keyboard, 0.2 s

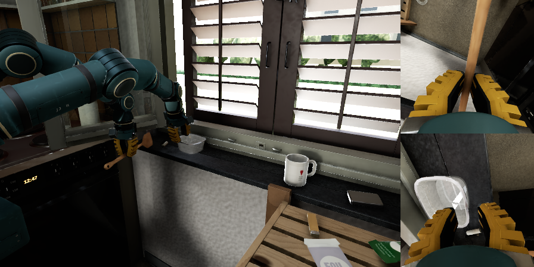R -85 354 990, 13 96 27, -63 28 -72, 32. L -285 388 903, 0 100 -3, -94 0 33, 9. Camera 454, -1 33 94, 100 2 0

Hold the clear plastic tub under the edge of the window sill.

R> d2 f3 w4 k3 e1 j1 x2 L> x6
